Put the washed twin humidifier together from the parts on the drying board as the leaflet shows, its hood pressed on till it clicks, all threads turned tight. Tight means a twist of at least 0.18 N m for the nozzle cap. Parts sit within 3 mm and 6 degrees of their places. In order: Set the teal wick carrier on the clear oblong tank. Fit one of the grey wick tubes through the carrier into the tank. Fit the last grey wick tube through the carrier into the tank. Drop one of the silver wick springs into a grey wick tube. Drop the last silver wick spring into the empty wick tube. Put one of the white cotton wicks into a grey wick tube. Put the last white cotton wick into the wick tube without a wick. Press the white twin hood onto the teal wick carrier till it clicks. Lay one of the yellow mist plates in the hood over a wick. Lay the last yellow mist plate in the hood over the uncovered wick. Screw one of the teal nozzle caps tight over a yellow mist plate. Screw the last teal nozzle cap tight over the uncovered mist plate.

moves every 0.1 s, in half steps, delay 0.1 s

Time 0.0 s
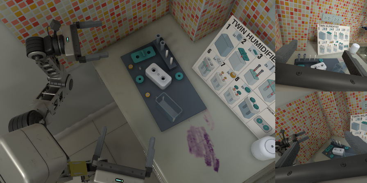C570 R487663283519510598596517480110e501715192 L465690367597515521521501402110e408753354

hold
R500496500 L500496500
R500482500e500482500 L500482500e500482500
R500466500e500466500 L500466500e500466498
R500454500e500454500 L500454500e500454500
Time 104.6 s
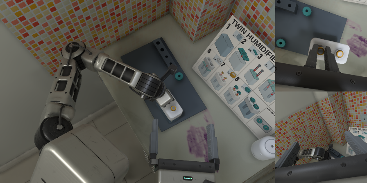C570 R518641283505510599598517493110e544692196 L517739334531593519552500415017e438702358

L500514500
hold
hold
hold
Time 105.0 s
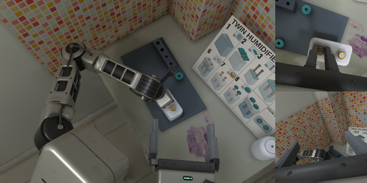C570 R518641283505510599598517493110e544692196 L517742334531593519552500415017e438703358

R500500500500500500465 L500500500500500500513
hold
hold
hold
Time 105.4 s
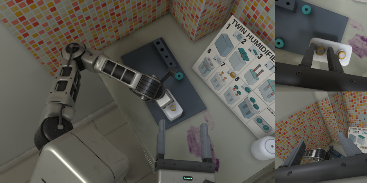C570 R518641283505510599598517493075e544692196 L517742334531593519552500415030e438703358

R501514504500498500500 L500490502
R502538510498494498500 L497472505500498502500
R506566517497490495500 L482466520497492505500
R507588523495486495500 L459478546494484508500
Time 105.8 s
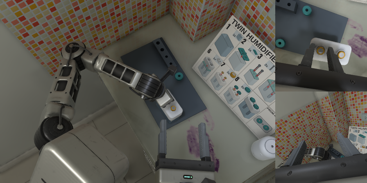C570 R518644284503511599598516495075e544696195 L516739334530594519553500415030e438702358

R506604527494484493500 L442492568490478512500
R507608529494482493500 L435500574489476515500
R508608527492482494500 L438512571487476513500
R510608526492484494500 L443532564487474513500
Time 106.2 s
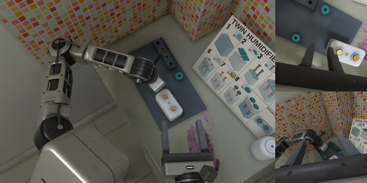C570 R520665290493515599599512506075e540711190 L506736347520597516564500423030e427695359

R508608529494484493500 L450556552487472513500
R508608529495482495500 L460576540486474511500
R510608526493482495500 L468586532486474511500
R510608526492484494500 L473588526486476511500
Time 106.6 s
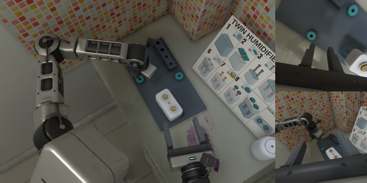C570 R522688296481520596598508518075e535722186 L495747358508599509578499437030e419691359

R508610527494484493500 L478578521490480508500
R508608527494482493500 L482560518491484506500
R508608525492482494500 L488536511495488503500
R510606526494484491500 L495516503
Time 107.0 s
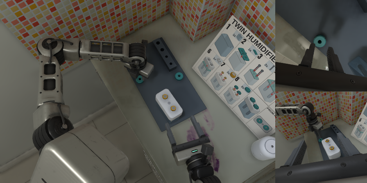C570 R524712302470525592595505530075e531728186 L490764363501600501587500450030e419695358

R510608526494484491500 L500504500
R510608525494482493500
R508610525492482494500
R508608527492484494500
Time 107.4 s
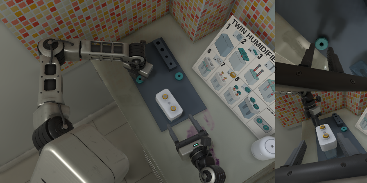C570 R526735307460531586591502541075e527733192 L490766364500600500588500452030e419695358

R509594523494486493500
R508574517497490495500
R507548511497494497500
R503522505
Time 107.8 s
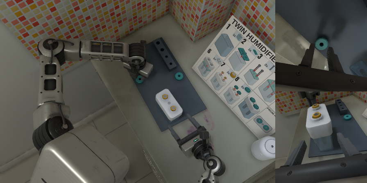C570 R528755312452536580586500551075e523733203 L490766364500600500588500452030e419695358

hold
hold
hold
hold
R491506514 L502516500500500500518
